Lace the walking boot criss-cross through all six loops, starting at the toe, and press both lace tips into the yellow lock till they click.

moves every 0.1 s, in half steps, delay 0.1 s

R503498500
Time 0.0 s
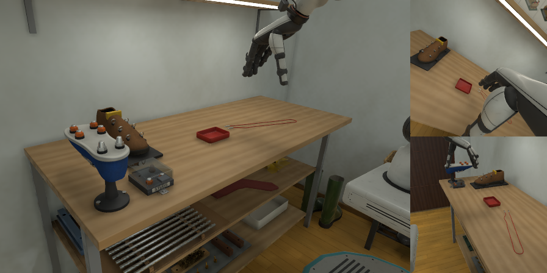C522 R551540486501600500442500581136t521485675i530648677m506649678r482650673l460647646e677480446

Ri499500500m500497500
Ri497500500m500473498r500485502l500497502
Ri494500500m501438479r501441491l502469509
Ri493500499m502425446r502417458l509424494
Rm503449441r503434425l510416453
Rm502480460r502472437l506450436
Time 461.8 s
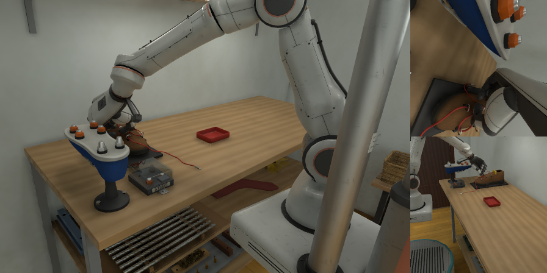C522 R431594478514572568405529489002t524549654i525584657m509562605r486557593l470556584e541489413

hold
R501498501
R503500503t500503501i500497500
Rt500505500i500495500
Ri500495500
Rt500503501i501494500
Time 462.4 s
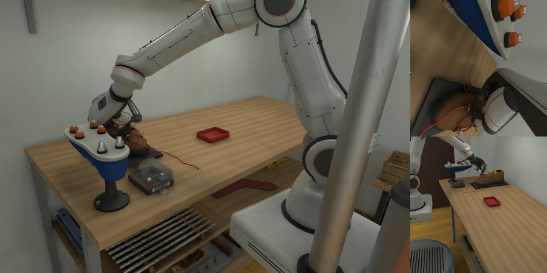C522 R431594478514572568405529489000t524553654i526580657m509562605r486557593l470556584e541489413

Rt500503501i501494500
Ri501494499
Rt500503500i501494499
Rt500504500
hold
R503498500499500501500t500502499i500497498
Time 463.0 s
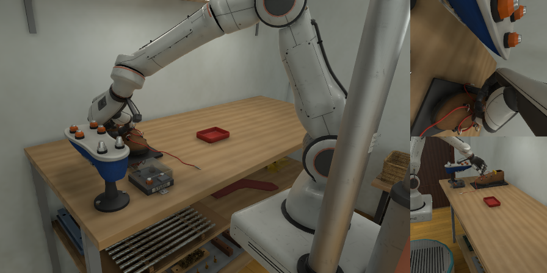C522 R431594478514572568405529489000t524556655i527574658m509562605r486557593l470556584e541489413

R503498500496500501500t501504497i501494496m500500496r500501497l500500497
R504496496494498503500r500500496l501500496
R505494493493498504500m500500495r500500496l501501496
R506492492491498502500t500505498m500500495r500500496l501501496
R505490490493498501500r500500496
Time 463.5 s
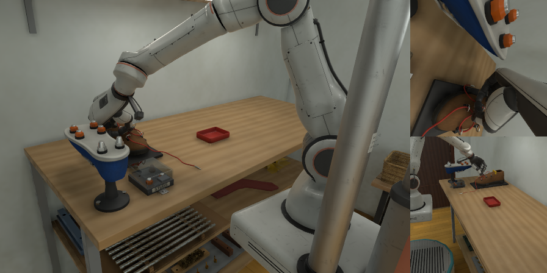C522 R431594476512576564405527486000t525556655i527574657m509562599r486557588l470557579e543488413

R506490489493498501500m500500496r500501496l500501497
R508490488489500502500m500500496r500501496l500501497
R509488489484498503500m500500496l500501497
R510488491483498505500m500501497r499501498
R512490489483498508500m500501498r499502498
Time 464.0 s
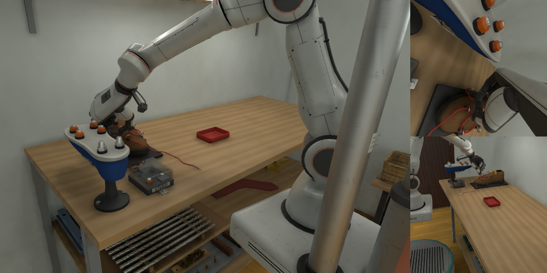C522 R433592473509583555404523482000t525556655i527574657m509562593r486558583l470558575e546487413

R512490486484498509500
R512490489488498508500r500502499
R512490489491500505500
R512492489493500504500
R512492489493500504500
